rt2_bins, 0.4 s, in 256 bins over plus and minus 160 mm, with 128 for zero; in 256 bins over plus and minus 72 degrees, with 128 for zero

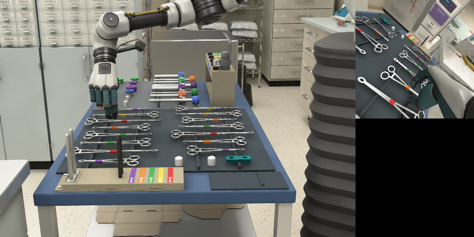R 353 -636 58, 0 0 -100, 82 57 0, 24, tips 15 27 125, 24 66 125, 6 66 126, -10 40 66, -22 39 59. Base. Camera 1299 142 426, -82 -49 -31, -51 86 -1

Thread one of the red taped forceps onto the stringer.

0 128 128 128 128 128 128 190 128 128 128 128 128 128 128 128 128 128 128 128 128 128 128 98 111 128
